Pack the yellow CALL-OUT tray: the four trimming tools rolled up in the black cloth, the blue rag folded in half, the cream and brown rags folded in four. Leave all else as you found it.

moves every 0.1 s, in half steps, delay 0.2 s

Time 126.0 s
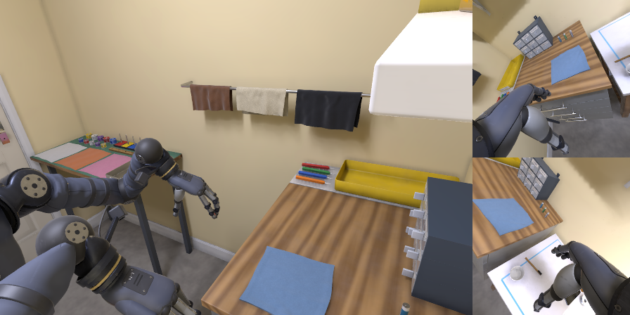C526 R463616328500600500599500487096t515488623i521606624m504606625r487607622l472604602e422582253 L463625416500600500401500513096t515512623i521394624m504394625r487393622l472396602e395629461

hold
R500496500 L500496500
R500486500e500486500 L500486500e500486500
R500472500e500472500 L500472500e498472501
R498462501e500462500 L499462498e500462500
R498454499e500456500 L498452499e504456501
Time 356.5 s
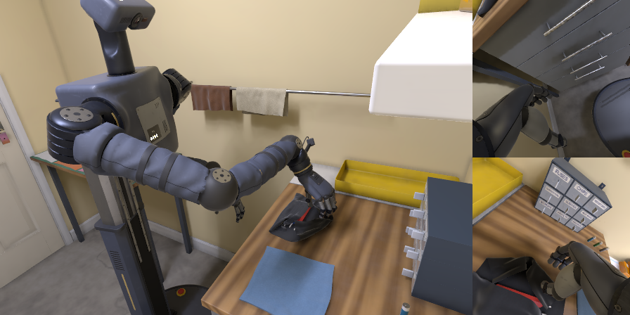C526 R557639433498599513577510437038t514521624i521573625m504573625r487574622l473575609e486584381 L478693499476597508408474530085t515503625i521403625m504404625r487403622l473405607e393616513

R504500524500496500500 B500500493
R503500518502496499500 L497498503 B500500495
R502498514 L497498505500498500500
R501500510500498500500 L497500505
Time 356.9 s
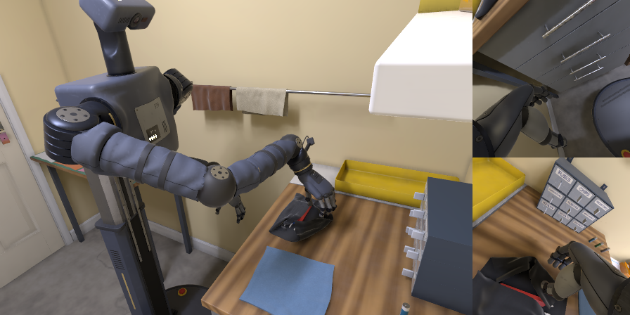C526 R558639435497599513578510438038t514521624i521573625m504573625r487574622l473575609e484584384 L479693498476597508409474532085t515503625i521403625m504404625r487403622l473405607e394616514

R500500508 L497500503500498500500
R500500506500498500500
R501500504 L499500502
R501500502
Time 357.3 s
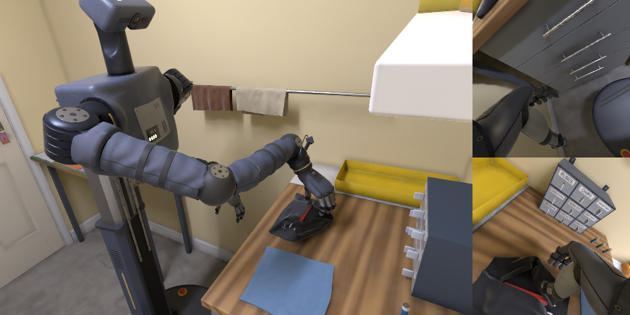C526 R558639436497599513578511439038t514521624i521573625m504573625r487574622l473575609e484584385 L478693499476597508408474531085t515503625i521403625m504404625r487403622l473405607e394615514

hold
hold
R495502497500498500500 L513474503498502499500t500498500i500501500m500501500r500502500l499499499e510498537
R490504494499496498500e500496484 L526446504498506499500t500490501i500505501m500503500r500503500l499500500e522494575
R488506495498494499500 L530438505496506499500t500498500i500501500m500501500e531492589
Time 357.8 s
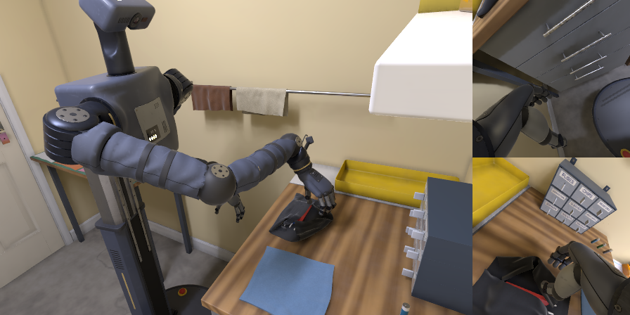C526 R558639437497599513579511439038t514521624i521573625m504573625r487574622l473575609e484584386 L478693499476597508408474530085t515503625i521403625m504404625r487403622l473405607e394615514

R490504494498494499500 L530440505496506499500t500491500i500505500m500503500r500503500l499500500e539492585
R490504492499496498500 L532440502496506499500t500501499i500501499m500503500l500499500e538496565
R490504492499496498500i500499500m500499500 L533442502496506499500t500498500i500501500r500504500l500501500
R490504492499494498500 L535444501496506499500t501488500i500506501m500506500
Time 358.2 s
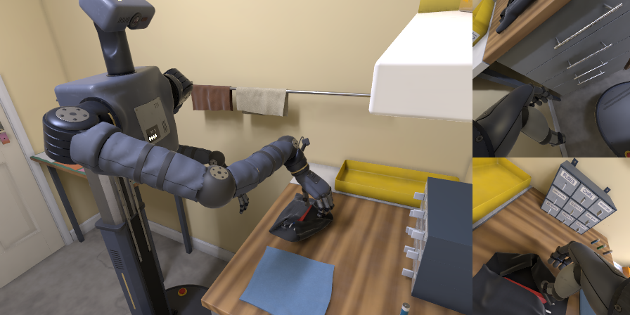C526 R556641436498599512581509442038t514521624i521573625m504573625r487574622l473575609e484584382 L484681500477597507409476535076t515497625i521407626m504406625r487406622l472408608e400613531

R488504495 L535444501495506497500t500498500i500502500m500501500r500504500l500502501
R488506495498496501500 L538442503495506497500t500491500i500506500m500503500
R488506493498494499500i500501500 L538442503495508497500t499504499i500501499m500503500r500503500l500503501
R488504495498494499500t501501500i500500501 L540440502497508497500t500501500i500499500m500501500
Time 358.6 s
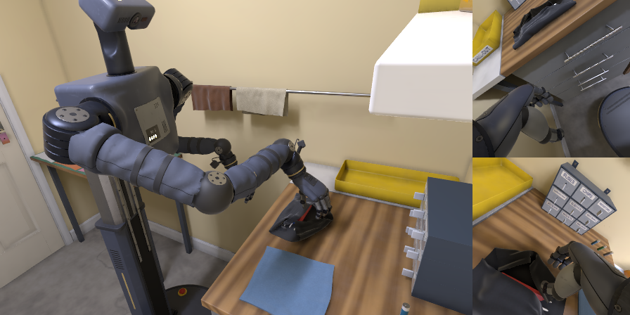C526 R553641434499599512583508445037t514520624i521573625m504573625r487574622l473575609e483585379 L492668500479598505411479540062t516489625i521412626m504411625r487410622l472409608e408614539

R490504494499496498500 L541438500497506497500t500493499i500503500m500504500r500504500l500503500
R490504492499496498500i500499500 L543440499497506497500t500499500i500501500m500501500r500503500l500502500
R490506492498494501500r500499500l500499500 L545446499497508497500t500491499i500506500m500503500r500504500l500503500
R488506495498494501500 L547456498497508497500t500503500i500502500m500503500
